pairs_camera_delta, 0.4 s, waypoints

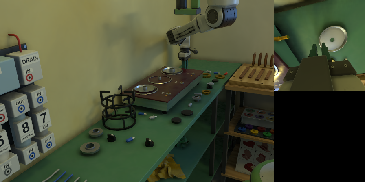R 344 -162 2024, 5 93 36, 52 -34 78, 19. Base. Camera 658, -6 -93 -37

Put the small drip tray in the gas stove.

position x=+3 y=+19 z=+10 | base forward=+0 left=+0 turn_left=+0.0
